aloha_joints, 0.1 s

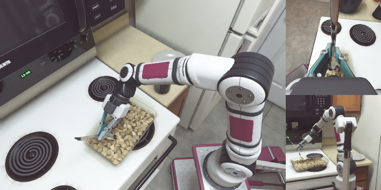R joints 26 13 -7 111 57 61 -115, 785 -103 1112, 50 53 -68, 76 -65 5, 9. Torso joints 375. Camera 649 207 1780, -3 -58 -81, -100 5 0
[0.457, 0.233, -0.124, 1.941, 1.002, 1.068, -2.015, 0.07, 0.375]

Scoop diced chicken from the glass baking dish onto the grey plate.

[0.461, 0.239, -0.124, 1.945, 1.008, 1.068, -2.025, 0.00, 0.375]
